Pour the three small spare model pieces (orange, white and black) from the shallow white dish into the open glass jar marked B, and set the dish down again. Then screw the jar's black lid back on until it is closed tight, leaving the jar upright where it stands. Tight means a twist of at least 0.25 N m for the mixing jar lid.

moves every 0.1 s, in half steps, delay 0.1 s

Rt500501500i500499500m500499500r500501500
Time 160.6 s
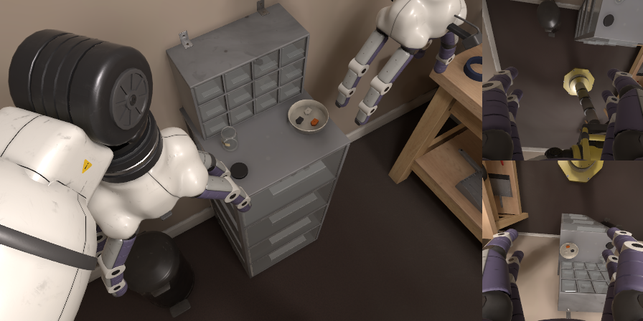C559 R570649387500600500417500444202t529383735i529616735m471616735r471384735e686585380 L460638304500600500583500556202t529617735i529383735m471383735r471617735e425576194

R490512507t500512500i500488500m500488500r500512500
R477532519501500501500
R460558534504500501500t500510499i500490499m500490499r500510499
R448574545507502504500t500506499i500490499m500490499r500510499
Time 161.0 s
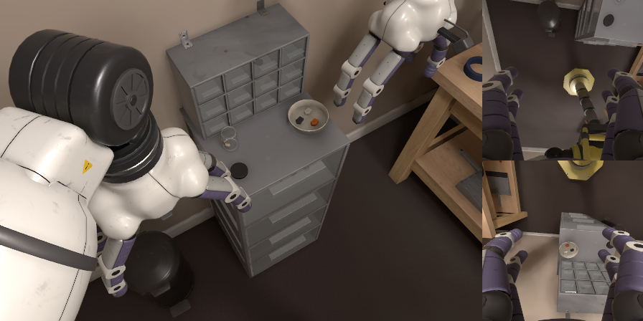C559 R567654390500600501417500444184t529395735i529605735m471605735r471395735e684587381 L460638304500600500583500556202t529617735i529383735m471383735r471617735e425576194

R441582546513504509500t500505500i500489500m500489500r500511500
R440588551520504513500t500506500i500488500m500488500r500512500
R440588551528504517500t500508500i500488500m500488500r500512500
R441590549535506521500t500508500i500495500m500495500r500505500
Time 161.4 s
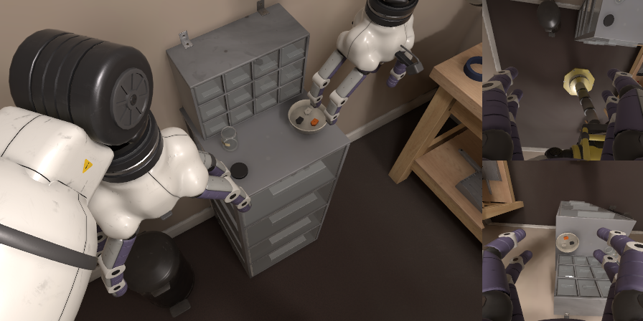C559 R554672402495599511415501447161t529403734i529591735m471591735r471409735e676593384 L460638304500600500583500556202t529617735i529383735m471383735r471617735e425576194

R443590548537506525500t500508500i500495500m500495500r500505500
R448586545537506525500t500508500i500496500m500496500r500504500e505520510
R458574540531504523500t500500501i500494501m500494501r500506501e499516507
R466560531521500516500t500509501i500479500m500479500r500521500e498520509
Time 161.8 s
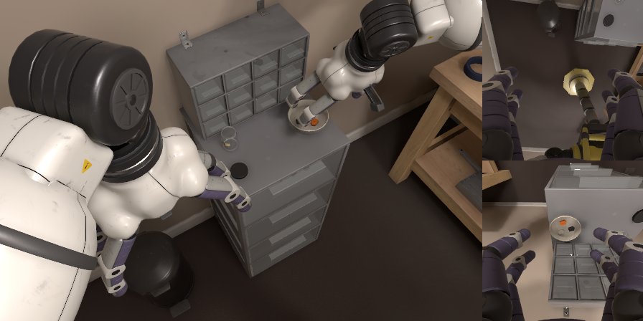C559 R541691413483592535412502452144t529414734i529584734m471584734r471416734e673598386 L460638304500600500583500556202t529617735i529383735m471383735r471617735e425576193

R481538521t500503500i500500499m500500499r500500499
R492518509t500507500i500497500m500497500r500503500
R499500501502500504500t500499499i500510500m500510500r500489500
Ri500506500m500506500r500494500
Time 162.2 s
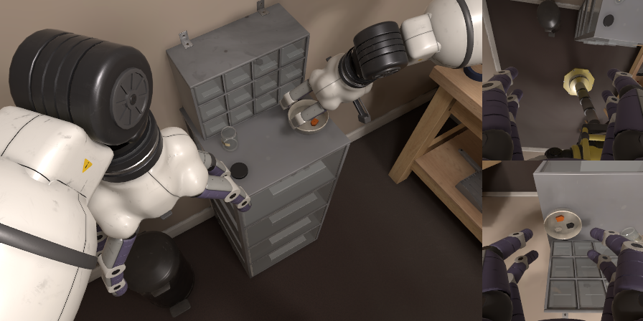C559 R538698417478589541412501452131t529419735i529576735m471576735r471424735e672602388 L460638304500600500583500556202t529617735i529383735m471383735r471617735e425576193

hold
Rt500499500
hold
R499502501t500501500i500499500m500499500r500501500
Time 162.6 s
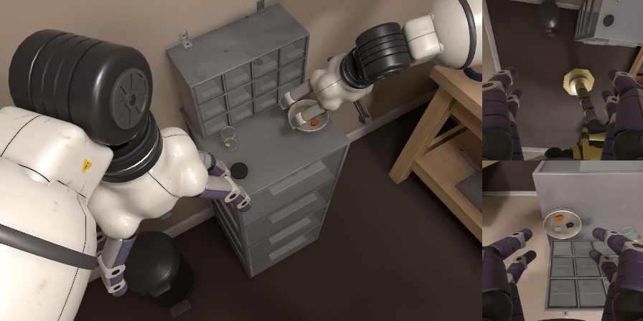C559 R538698417477588541412500452139t529417734i529582734m471582734r471418734e672602388 L460638304500600500583500556202t529617735i529383735m471383735r471617735e425576194

R492512512t500501500
R488528522
R484544529
R484554529
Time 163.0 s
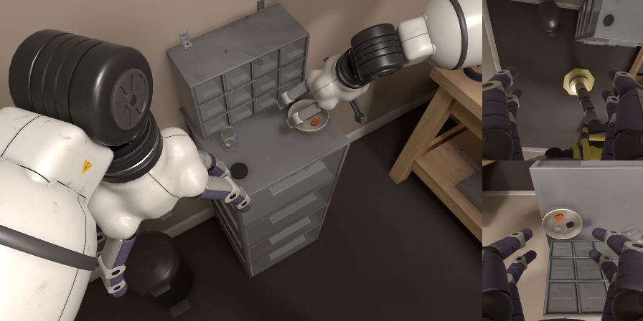C559 R536701420478588541412500452138t529418734i529582734m471582734r471418734e671604388 L460638304500600500583500556202t529617735i529383735m471383735r471617735e425576194

R487554523e485526508
R492554515e489522506
R496544507
R499534501
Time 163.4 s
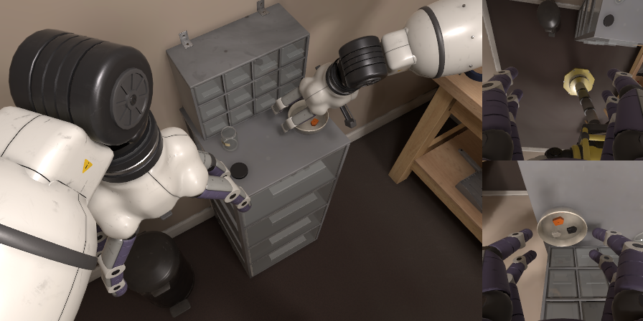C559 R533713425478589541412500452137t529418734i529581734m471581734r471418734e667610390 L460638304500600500583500556202t529617735i529383735m471383735r471617735e425576194

R500518500
hold
hold
Rt500507500i500493500m500493500r500507500
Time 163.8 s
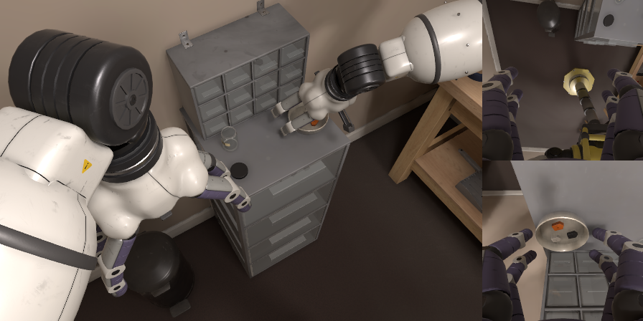C559 R533716425477588541412500452137t529418734i529581734m471581734r471418734e666612391 L460638304500600500583500556202t529617735i529383735m471383735r471617735e425576194

Rt500512500i500488500m500488500r500512500
Ri500488500m500488500r500512500
Rt500506500i500488500m500488500r500512500
Rt500492500i500488500m500488500r500512500
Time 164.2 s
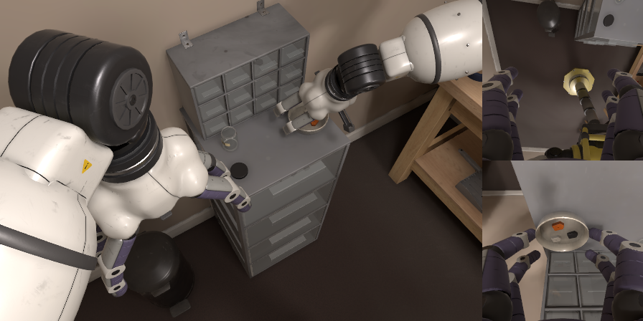C559 R533716425477588541412500452115t529429734i529569735m471568734r471432734e666612391 L460638304500600500583500556202t529617735i529383735m471383735r471617735e425576194

Rt500498500i500492500m500493500r500507500
Rt500513500i500480498m500481498r500519498
Rt500529498i500470495m500469494r500531494
Rt500530497i500465493m500469493r500531493
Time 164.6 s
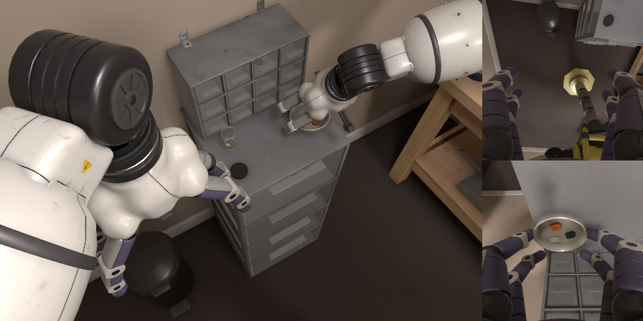C559 R533716425477588541412500452111t529427735i529564735m471552733r471448733e666612391 L460638304500600500583500556202t529617735i529383735m471383735r471617735e425576194

Rt500538494i500455490m500472492r500528492
Ri500453490m500484496r500516496
Rt500534496i500455491m500494500r500506500
Rt500529496i500461493m500507503r500493503
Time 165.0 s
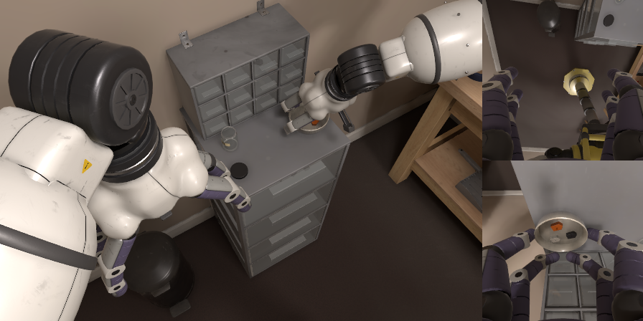C559 R533717425477588541412500452110t530429734i529564735m471519725r471481725e666612391 L460638304500600500583500556202t529617735i529383735m471383735r471617735e425576194

Rt500523498i500469496m500515505r500485505
Rt500518499i500476497m500519505r500481505
R500496497500496497500t500514499i500481498m500518504r500482504
R494482489504484493500t500517499i500476497m500507502r500493502
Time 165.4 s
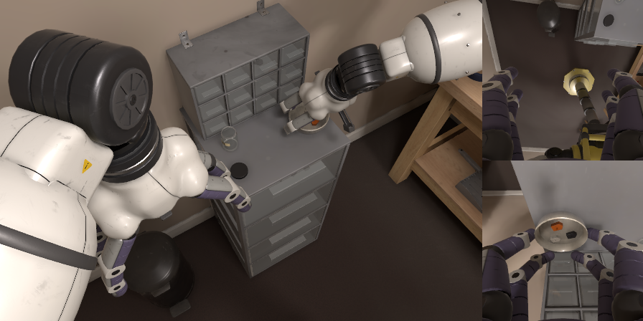C559 R533716425477588541413501451111t530429734i529566735m471539732r471461732e666612391 L460638304500600500583500556202t529617735i529383735m471383735r471617735e425576194

R488464481507472487500t500525498i500466495m500492498r500508498
R478454471510460480500t500534495i500454490m500478493r500523493
R464452465513450477500t500535495i500452489m500478493r500522493e465464482
R456458462514446475500t500532496i500454491m500490497r500510497e457466479
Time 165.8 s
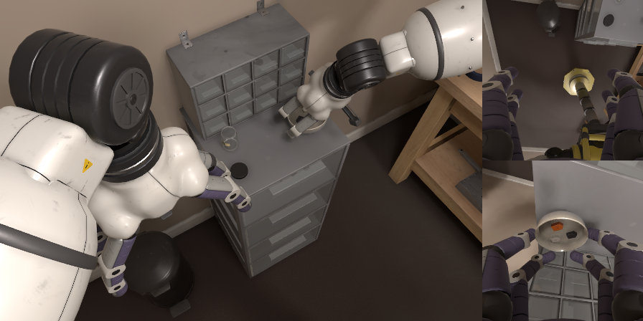C559 R530709420477588541428513431110t530430734i529565735m471526728r471474728e665608389 L460638304500600500583500556202t529617735i529383735m471383735r471617735e425576194

R453458465516444474500t500527497i500461493m500505502r500494502e454472479
R453466462516446474500t500520499i500469496m500516506r500484506e454476479
R452468464516448477500t500516499i500476497m500520506r500480506e455476478
R453472462519446477500t500514500i500479498m500517504r500483504e458478478
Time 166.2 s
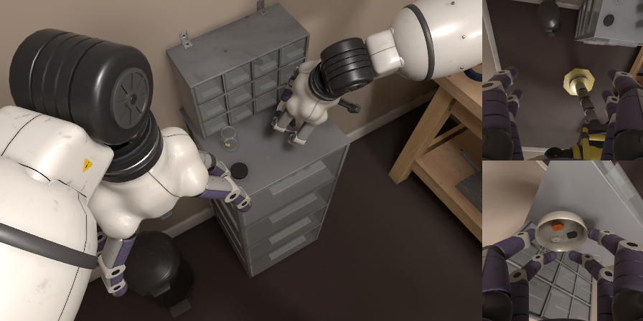C559 R520701412477588541467533412110t530430734i529566735m471531730r471469730e655602385 L460638304500600500583500556202t529617735i529383735m471383735r471617735e425576194

R455474464522446476500t500516499i500477497m500507501r500493501e461478478
R456478465523446478500t500523498i500468495m500493498r500507498e461478478
R456478465523448478500t500532496i500455491m500479494r500522494e462478476
R460482466523450478500t500535495i500451490m500477493r500523493e465480476
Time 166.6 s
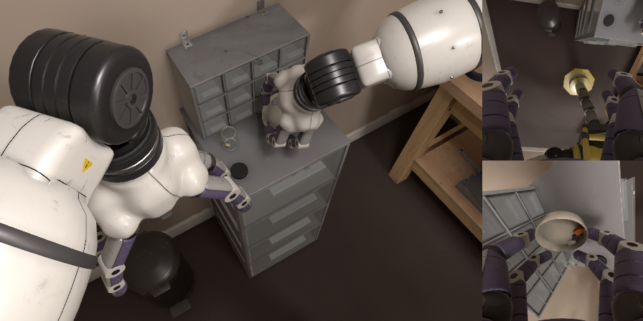C559 R509695405475586545512549414110t530430735i529566735m471537731r471463731e645597380 L460638304500600500583500556202t529617735i529383735m471383735r471617735e425576194

R460484466526448478500t499533495i500453490m500487496r500513496e463480475
R462486471527450476500t499528496i500459492m500503501r500497501e465478473
R461486472527450476500t500521498i501468495m500515505r500485505e463478472
R461488475527452476500t500516499i501474497m500520506r500480506
